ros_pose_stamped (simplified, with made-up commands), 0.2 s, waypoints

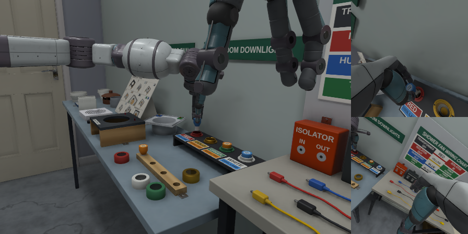R 552 -369 356, 0 0 -100, 100 0 0, 119, tips 21 -14 152, 30 130 154, 6 130 155. L 902 228 125, 1 0 -100, -60 -80 -1, 25, tips 21 -33 153, 30 -78 154, 6 -78 154. Base. Camera 332 -561 379, 49 83 -25, 86 -50 1
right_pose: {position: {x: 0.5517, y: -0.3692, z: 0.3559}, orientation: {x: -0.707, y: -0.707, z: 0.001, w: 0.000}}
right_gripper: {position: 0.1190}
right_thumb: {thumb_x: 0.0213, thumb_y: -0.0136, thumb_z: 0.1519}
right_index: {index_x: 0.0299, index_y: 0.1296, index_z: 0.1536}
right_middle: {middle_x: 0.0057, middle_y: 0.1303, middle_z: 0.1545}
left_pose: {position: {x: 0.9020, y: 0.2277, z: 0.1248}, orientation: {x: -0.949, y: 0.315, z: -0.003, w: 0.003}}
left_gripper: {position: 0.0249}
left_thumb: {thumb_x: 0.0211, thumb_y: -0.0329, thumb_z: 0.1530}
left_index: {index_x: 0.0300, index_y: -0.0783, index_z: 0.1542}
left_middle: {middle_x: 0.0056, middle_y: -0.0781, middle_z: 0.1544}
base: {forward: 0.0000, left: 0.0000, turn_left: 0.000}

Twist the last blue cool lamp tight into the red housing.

right_pose: {position: {x: 0.5516, y: -0.3693, z: 0.3560}, orientation: {x: -0.707, y: -0.707, z: 0.001, w: 0.000}}
right_thumb: {thumb_x: 0.0212, thumb_y: -0.0135, thumb_z: 0.1519}
left_pose: {position: {x: 0.9011, y: 0.2280, z: 0.1118}, orientation: {x: -0.949, y: 0.315, z: -0.004, w: 0.013}}
left_gripper: {position: 0.0099}
left_thumb: {thumb_x: 0.0231, thumb_y: -0.0399, thumb_z: 0.1520}
left_index: {index_x: 0.0296, index_y: -0.0739, index_z: 0.1536}
left_middle: {middle_x: 0.0056, middle_y: -0.0751, middle_z: 0.1534}
